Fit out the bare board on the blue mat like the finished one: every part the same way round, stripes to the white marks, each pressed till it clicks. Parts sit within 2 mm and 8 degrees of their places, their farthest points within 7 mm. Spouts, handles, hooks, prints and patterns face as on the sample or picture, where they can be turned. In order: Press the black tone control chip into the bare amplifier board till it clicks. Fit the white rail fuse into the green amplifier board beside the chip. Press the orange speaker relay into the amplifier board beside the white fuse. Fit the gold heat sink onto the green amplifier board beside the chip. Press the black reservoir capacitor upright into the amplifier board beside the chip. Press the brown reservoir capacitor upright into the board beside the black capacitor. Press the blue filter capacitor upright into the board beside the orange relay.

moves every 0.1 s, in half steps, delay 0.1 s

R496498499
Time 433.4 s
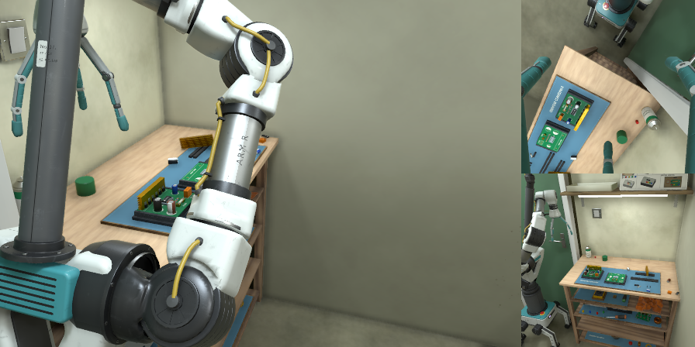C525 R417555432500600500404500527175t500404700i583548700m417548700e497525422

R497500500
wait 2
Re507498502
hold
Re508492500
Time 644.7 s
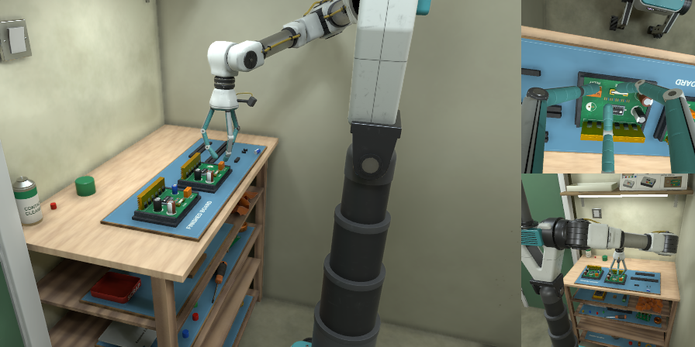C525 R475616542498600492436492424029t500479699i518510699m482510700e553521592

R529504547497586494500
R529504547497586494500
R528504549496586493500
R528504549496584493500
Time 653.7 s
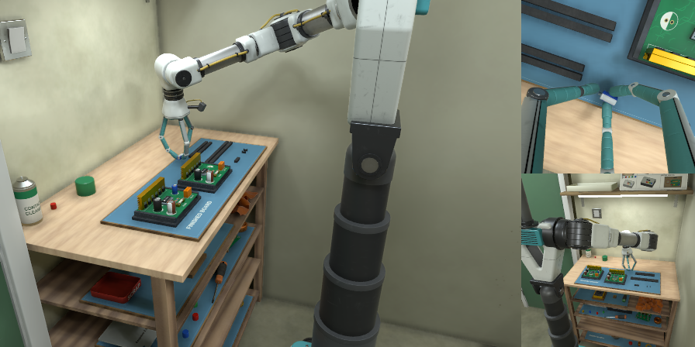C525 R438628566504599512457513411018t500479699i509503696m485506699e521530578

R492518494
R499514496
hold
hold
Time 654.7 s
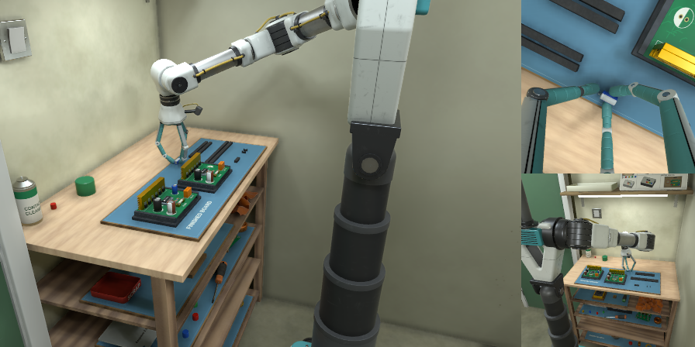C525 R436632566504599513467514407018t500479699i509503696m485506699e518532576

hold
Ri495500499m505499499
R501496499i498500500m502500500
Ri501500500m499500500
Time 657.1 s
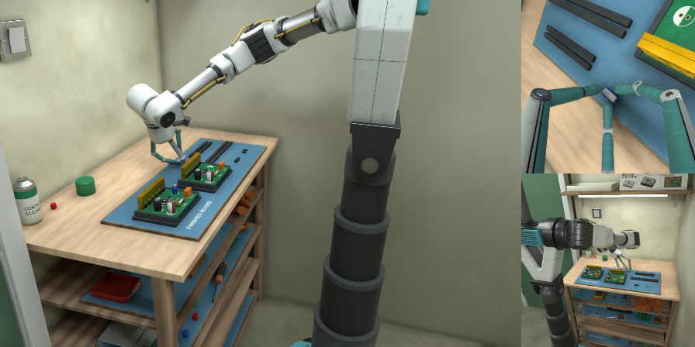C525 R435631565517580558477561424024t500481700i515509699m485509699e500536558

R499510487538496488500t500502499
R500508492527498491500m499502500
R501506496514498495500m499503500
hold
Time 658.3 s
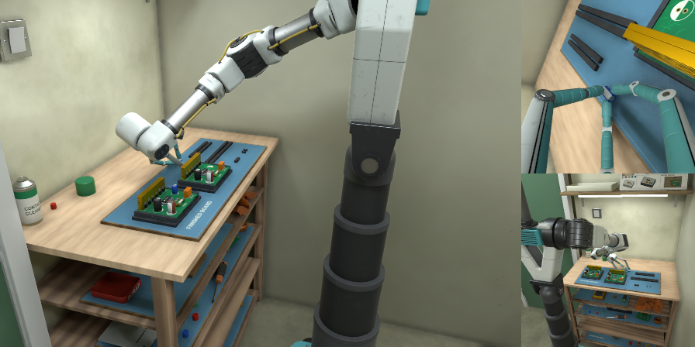C525 R435632564521561576484579441014t500486700i512505698m488505698e493543544

Rm506499498
hold
hold
hold
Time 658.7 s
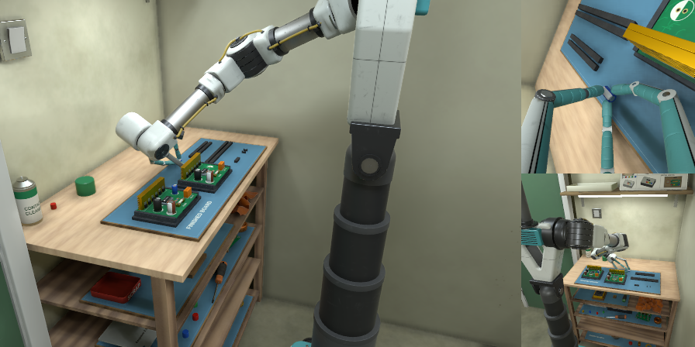C525 R435632564521562576484579440014t500486700i512505698m488505698e493542544

R501488499
R501480499
R501470499
R503466497e497480514
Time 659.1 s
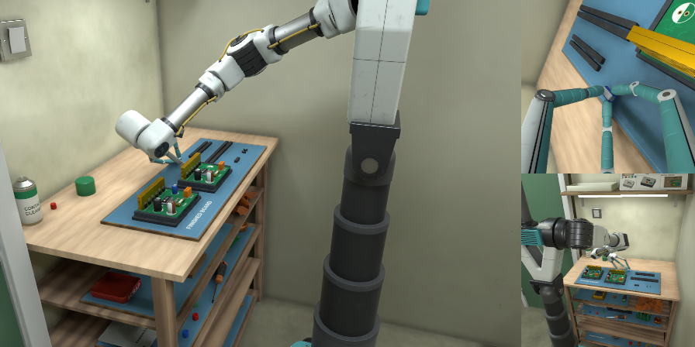C525 R435630564521562576484579440014t500486700i512505698m488505698e493542544

R503464497e498478516
R501464499e496478513
R501474499
hold
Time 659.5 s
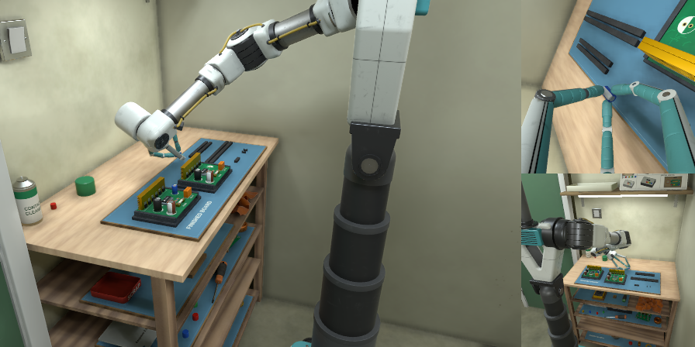C525 R435624564521562576484579440014t500486700i512505698m488505698e493538548

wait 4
R500496497
hold
hold
R508478500491500503500
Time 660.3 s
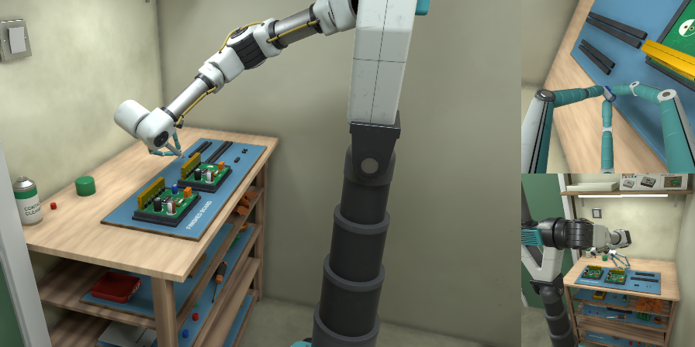C525 R435623564521562576484579440014t500486700i512505698m488505698e493537548

R517460506477500505500
R531458515455498508500
R543470522435496510500
R552482528422496511500
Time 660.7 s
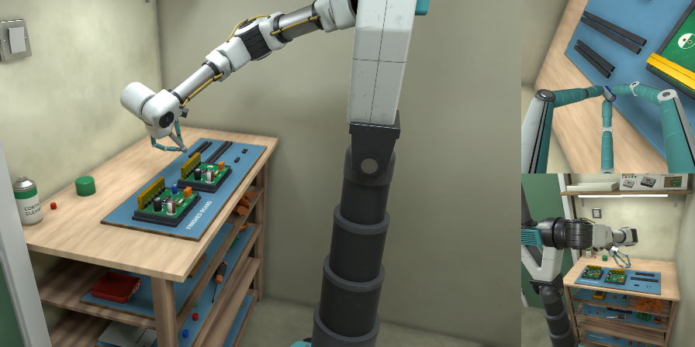C525 R438620565518574565483567428014t500486700i512505698m488505698e498533557

R553486529418496513500
R555488528416494514500
R555490528418494516500
R555494531416494517500e630470569
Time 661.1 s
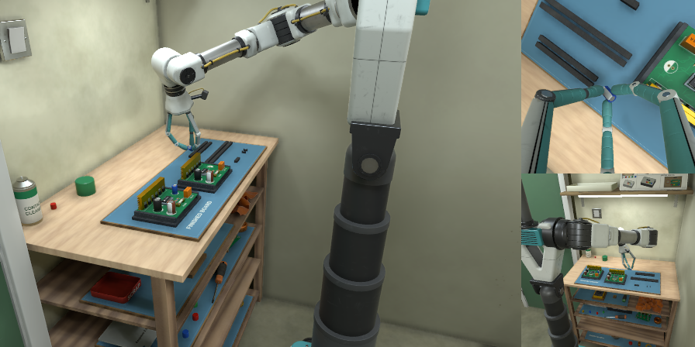C525 R447619568511597523482524405014t500486700i512505698m488505698e519526579

R555498531418494518500e617476551
R553502532416494520500e598486536
R553508529419494520500
R548516526425496520500
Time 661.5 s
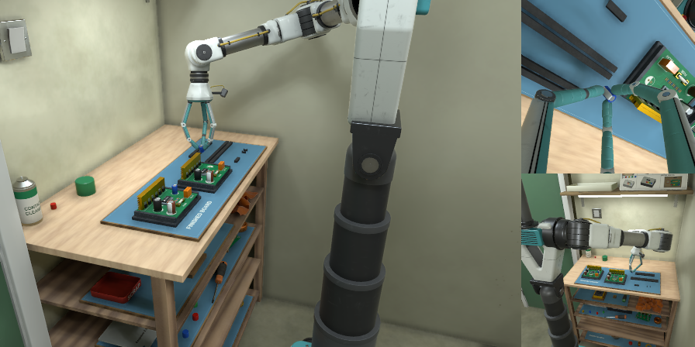C525 R456620571500595468487469406014t500486700i512505698m488505698e544522590

R541524522435496519500
R528528512455498513500
R514524503
R506514494
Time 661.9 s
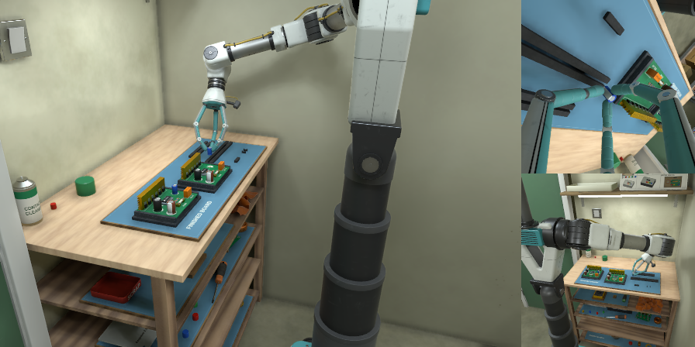C525 R461624572494581442491442419014t500486700i512505698m488505698e547525590

hold
hold
R503500497
hold
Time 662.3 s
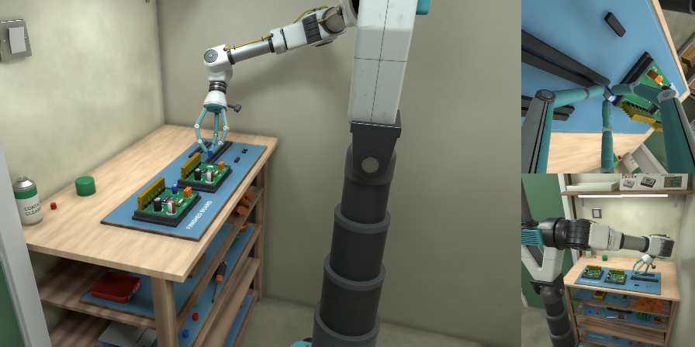C525 R461625572493580441492440420014t500486700i512505698m488505698e546527589

hold
R501498499500496500500
R501500499499492501500
R499502499499490501500
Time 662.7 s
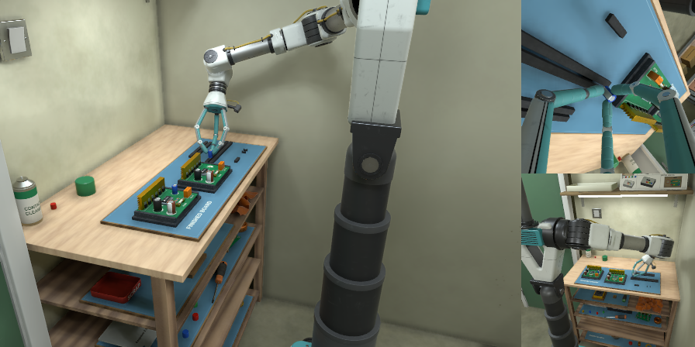C525 R461625572494580441493440420014t500486700i512505698m488505698e546527589

R500504497
R500506497
R503506497
R503506497
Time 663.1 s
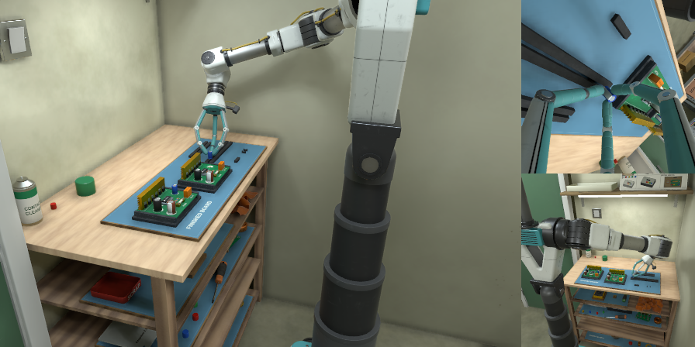C525 R461627572496580440496440420014t500486700i512505698m488505698e544528588

R501506496
hold
hold
R501498499
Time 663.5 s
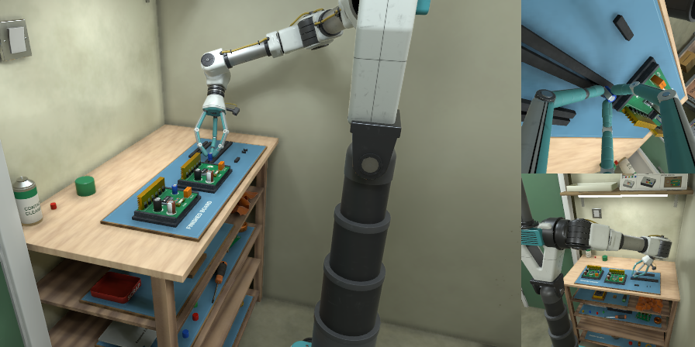C525 R461628572496580440496440420014t500486700i512505698m488505698e543529588

hold
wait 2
Ri497500499m503499499
R501496496i500500501m500500501
R501494496t500499500i501501500m499501500
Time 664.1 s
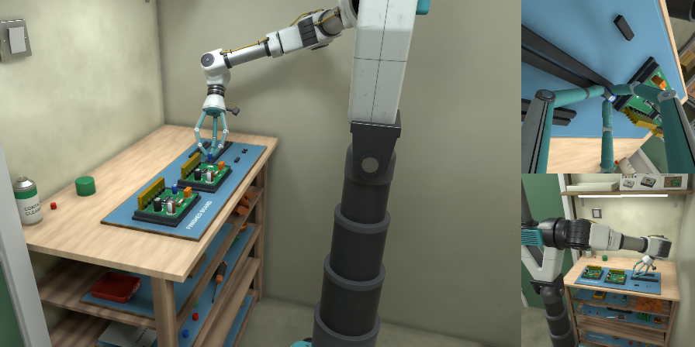C525 R461628572496580440496440420014t500486700i512505698m488505698e543529588

Rt500498500i501501500m499501500
R503492497t500497500i502501499m498501499
R503492497t500497500i502501500m498501500
R503488497t500496500i502501500m498502500
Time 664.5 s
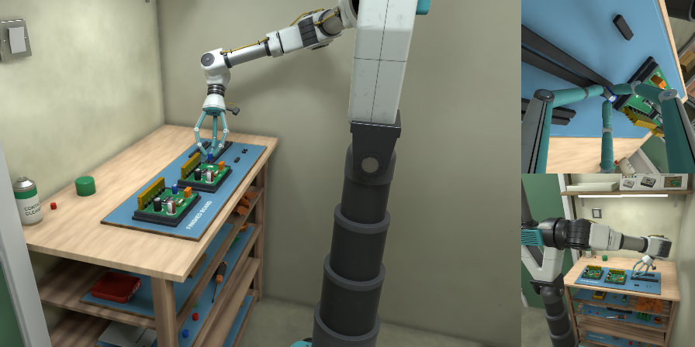C525 R461628572496580440496440420018t500485700i514506699m486506698e543529588

R503482497i501502501
R501474499t500499500m500502501
R501470499i501502501m500501501
R501476499
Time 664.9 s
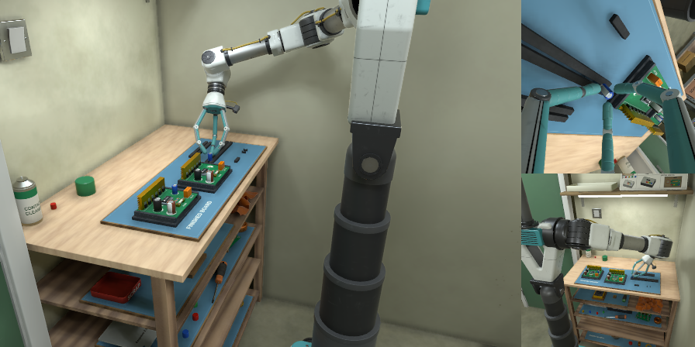C525 R461625572496580440496440420024t500481700i516508699m484508699e544528589

R501484496
hold
hold
hold
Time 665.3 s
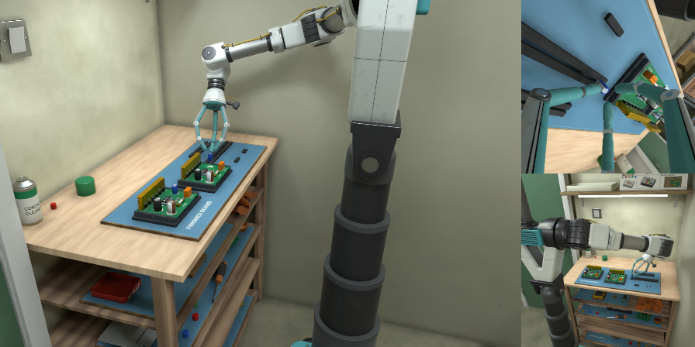C525 R461623572496580440496440420024t500481700i516509700m484509699e545527589

R500494494513492504500
R500490492525484509500e514478509
R500488486535478510500
R502488484538476511500
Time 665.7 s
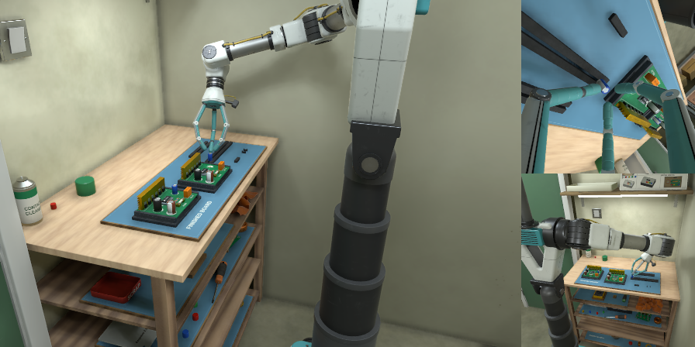C525 R461622572497585447502447415024t500481700i516509700m484509699e546525590

R500488483537476509500
R500488486537476509500
R500488486535474508500
R500490486537474506500
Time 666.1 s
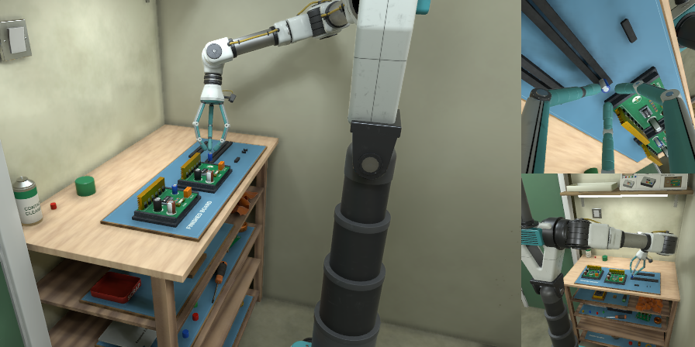C525 R461621571498594466518467407024t500481700i516509700m484509699e550521591

R500490486537474503500
R500490486535474502500
R499490484535472502500
R500490486534474501500
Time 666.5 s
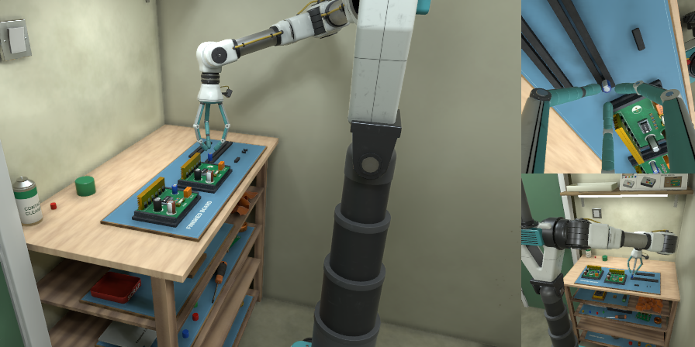C525 R461620571499599487533488406024t500481700i516509700m484509699e549521592

R500494489524482499500
hold
hold
hold
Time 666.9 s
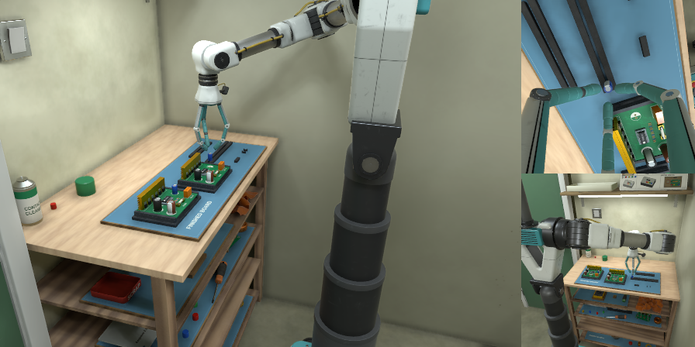C525 R461620570500600500542500409024t500481700i516509700m484509699e547521591

hold
R503504497500496500500
R503514497
R503530497500496500500
R501538499
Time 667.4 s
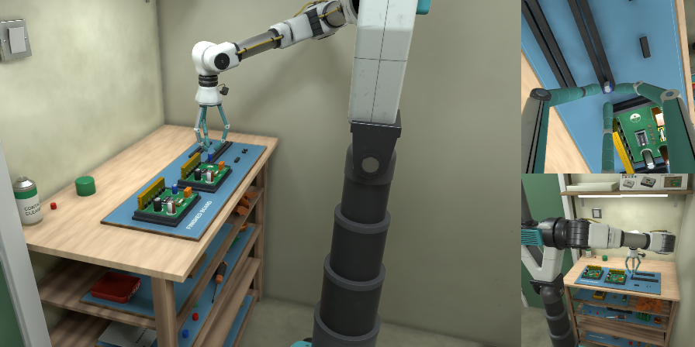C525 R461621570500600500544500410024t500481700i516509700m484509699e547522591

R501534499
R500522497
R500510497
R500502497501500501500
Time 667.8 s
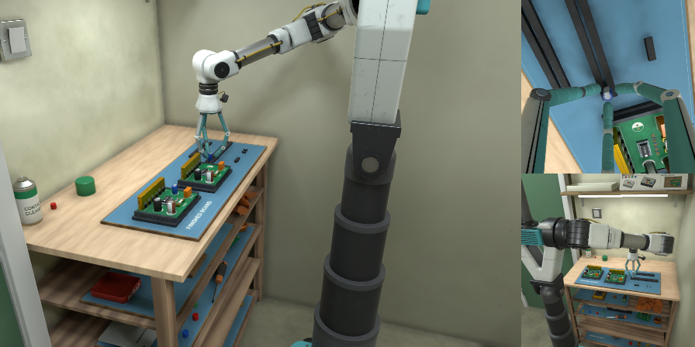C525 R461627570500600500545499410024t500481700i516509700m484509699e546524590

hold
hold
hold
Rt500506500i495498500m504498500
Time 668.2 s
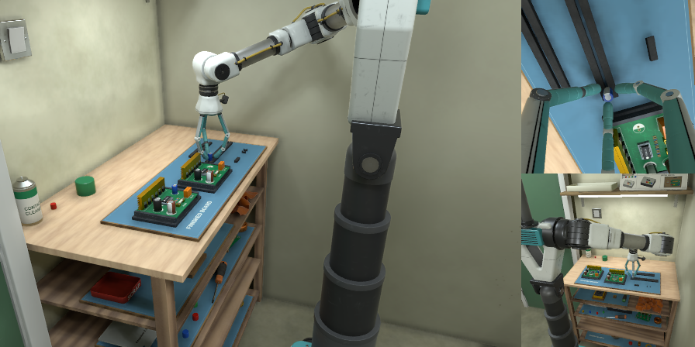C525 R461628570500600500545500410024t500481700i516509700m484509699e546525590

hold
Rt500506500i495497500m504498500
Rt500506500i495497500m504498500
Rt500506500i495497500m504498500
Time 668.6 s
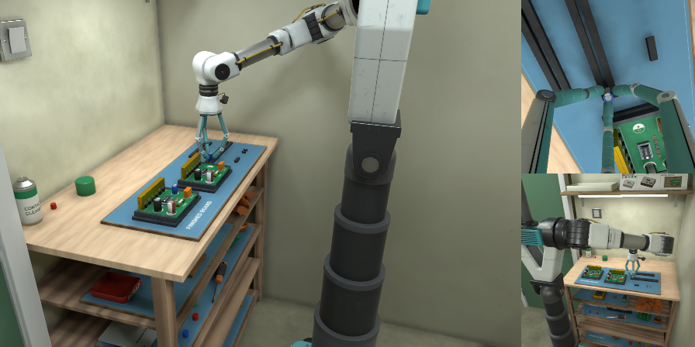C525 R461628570500600500545500410014t500487700i511507700m488507699e546525590

Rt500503498i496497498m504498498
Rt500509496i488492494m512493495
Rt500515493i480488490m519488491
R503494497t500517494i479488490m520488491
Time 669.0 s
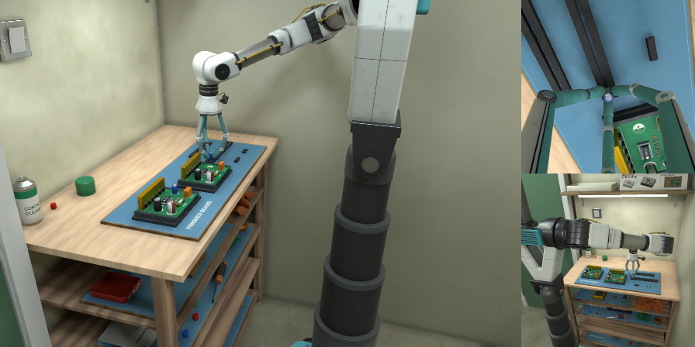C525 R461628570500600500545500410011t500489699i510506699m489507699e546525590

R503486497t500516494
R501476499m520488491
R501468499e503482506
R501464496
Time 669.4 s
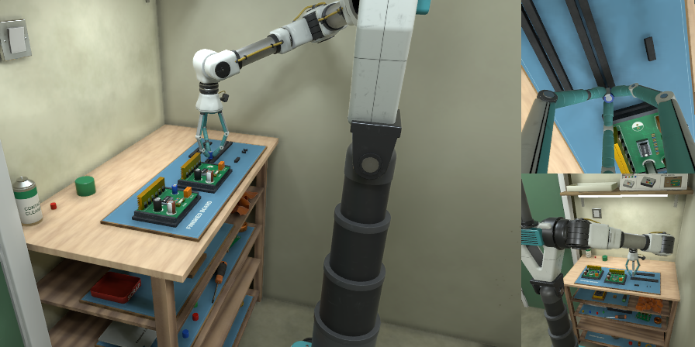C525 R461626570500600500544500410010t500490699i510506699m489506699e546524590

R501462496
R503468497
hold
hold
